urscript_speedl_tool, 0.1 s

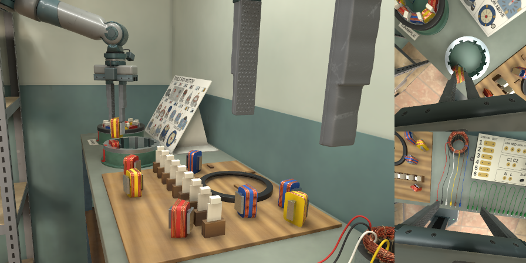R 78 45 294, 0 100 0, 37 0 -93, 128. L -254 183 1027, 0 100 0, 98 0 -21, 24. Base. Camera 331, 1 21 98, 100 -3 0

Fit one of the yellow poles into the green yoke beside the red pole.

speedl(in_tool([0.000, -0.003, -0.001, 0.00, 0.00, 0.00]), a=5) # right
rq_move(0) # right
speedl(in_tool([0.067, -0.044, 0.011, 0.00, 0.00, 0.00]), a=5) # left
rq_move(254) # left
set_base([0.000, 0.000, 0.00])
